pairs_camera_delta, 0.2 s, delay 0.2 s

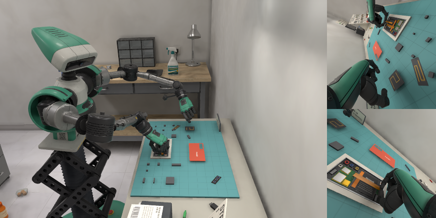R -15 222 1304, 4 92 40, 99 2 -13, 0, tips 18 36 107, 19 53 108, 7 45 65, -10 42 58, -22 41 52. L 160 68 1527, 48 82 33, 7 -40 91, 31, tips 16 -15 108, 16 -79 109, 6 -43 74, -10 -40 66, -21 -39 59. Base. Camera 752, -4 -91 -40

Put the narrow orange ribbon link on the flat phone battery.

R: position x=-1 y=+8 z=+4 rotation rx=+0.4 ry=+0.8 rz=+0.3 thumb thumb_x=+0 thumb_y=+4 thumb_z=-2 index index_x=+0 index_y=-3 index_z=-2 middle middle_x=+0 middle_y=+0 middle_z=+0 ring ring_x=+0 ring_y=+0 ring_z=+0 little little_x=+0 little_y=+0 little_z=+0 | L: position x=+0 y=+0 z=+0 grip=+1 thumb thumb_x=-1 thumb_y=+1 thumb_z=+0 index index_x=+0 index_y=+0 index_z=+0 middle middle_x=+0 middle_y=+0 middle_z=+0 ring ring_x=+0 ring_y=+0 ring_z=+1 little little_x=+0 little_y=+0 little_z=+0
